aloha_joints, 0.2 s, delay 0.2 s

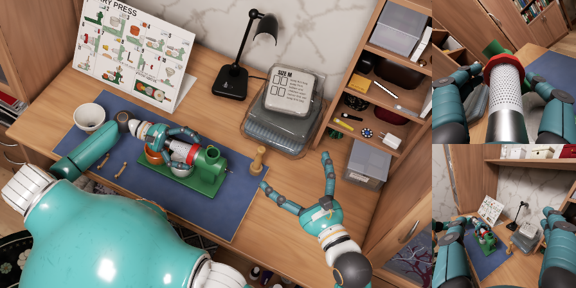R joints 12 65 72 136 122 -65 80, 311 -285 515, 66 75 -7, 74 -64 20, 126, tips 0 -75 146, 12 74 147, -12 74 147. L joints 35 25 -9 92 112 -71 -31, 459 34 136, 1 -100 0, -72 0 -70, 75, tips 0 47 145, 12 -45 146, -12 -45 147. Torso joints 437. Base. Camera -273 -296 1442, 51 18 -84, 44 -89 8
[0.604, 0.437, -0.159, 1.600, 1.958, -1.238, -0.549, 0.60, 0.000, 0.047, 0.145, 0.012, -0.045, 0.146, -0.012, -0.045, 0.147, 0.216, 1.131, 1.253, 2.370, 2.136, -1.138, 1.391, 1.00, 0.000, -0.075, 0.146, 0.012, 0.074, 0.147, -0.012, 0.074, 0.147, 0.437, 0.000, 0.000, 0.000]

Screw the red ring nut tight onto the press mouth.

[0.621, 0.542, -0.276, 1.604, 2.084, -1.128, 0.367, 0.60, 0.000, 0.048, 0.145, 0.012, -0.045, 0.146, -0.012, -0.045, 0.147, 0.215, 1.130, 1.252, 2.371, 2.135, -1.138, 1.390, 1.00, 0.000, -0.075, 0.146, 0.012, 0.074, 0.147, -0.012, 0.074, 0.147, 0.437, 0.000, 0.000, 0.000]
